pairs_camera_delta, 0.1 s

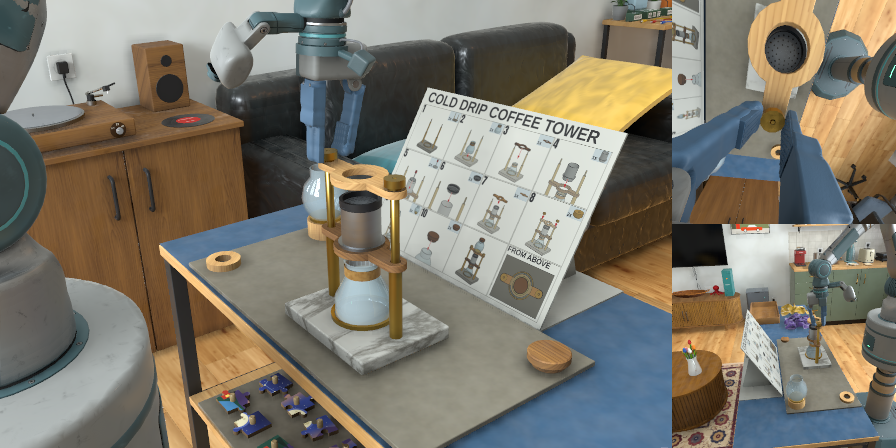R -23 -100 965, -3 94 34, -86 15 -49, 27. Base. Camera 542, -4 -92 -39

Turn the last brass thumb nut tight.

position x=-2 y=-2 z=+6 rotation rx=+1.4 ry=+27.2 rz=+11.4 grip=-7 | base forward=+0 left=+0 turn_left=+0.0
